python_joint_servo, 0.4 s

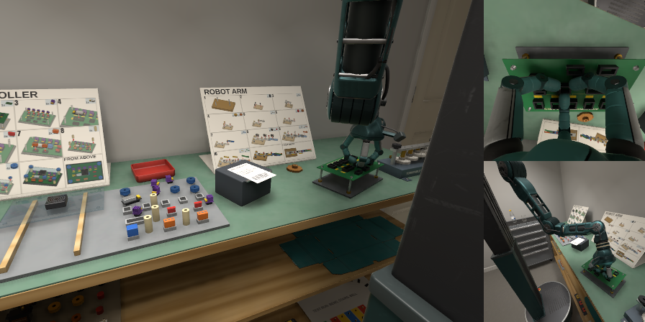R joints 49 24 73 -32 -74 -119, 356 -393 60, 4 1 -100, 28 96 2, 17, tips 0 -16 135, 15 9 136, -15 9 137. Torso joints 811. Base. Camera -167 290 365, 83 -43 -36, -45 -89 3
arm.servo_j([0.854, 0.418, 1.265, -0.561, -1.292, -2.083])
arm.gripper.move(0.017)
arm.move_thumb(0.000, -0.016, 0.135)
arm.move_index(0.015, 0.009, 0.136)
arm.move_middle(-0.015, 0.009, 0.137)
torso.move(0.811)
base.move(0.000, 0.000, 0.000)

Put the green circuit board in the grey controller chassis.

arm.servo_j([0.854, 0.420, 1.250, -0.562, -1.280, -2.076])
arm.gripper.move(0.003)
arm.move_thumb(0.000, 0.000, 0.123)
arm.move_index(-0.009, -0.005, 0.112)
arm.move_middle(0.009, -0.005, 0.113)
